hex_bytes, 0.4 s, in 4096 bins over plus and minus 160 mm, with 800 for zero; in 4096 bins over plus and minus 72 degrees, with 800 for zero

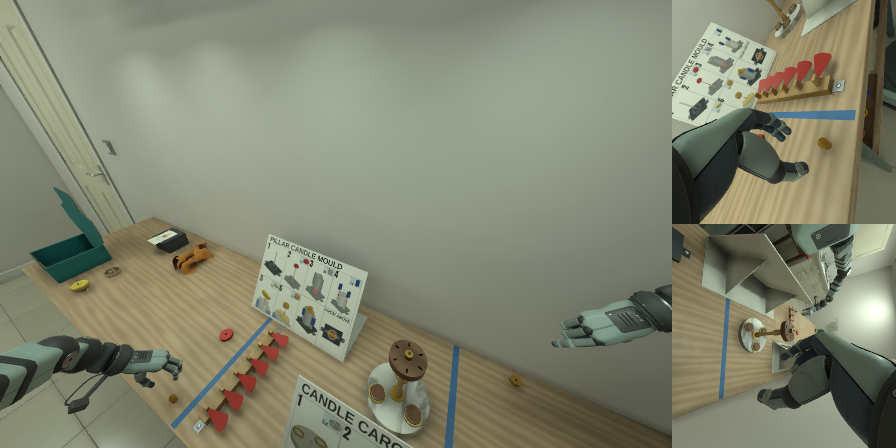R 466 425 262, -8 93 36, -98 -1 -20, 33, tips 13 7 104, 13 71 105, 5 36 62, -9 34 55. L -467 672 305, 1 100 0, -91 1 -42, 42, tips 13 -12 104, 20 -67 105, 6 -67 105, -8 -34 55. Base. Camera 747, 0 51 86, 100 0 0

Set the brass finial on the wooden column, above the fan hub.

8008008008008008009448008008008008008008008008008008008008217E582C8008017F97C18007EE80080080D80080080C807800800800800800800
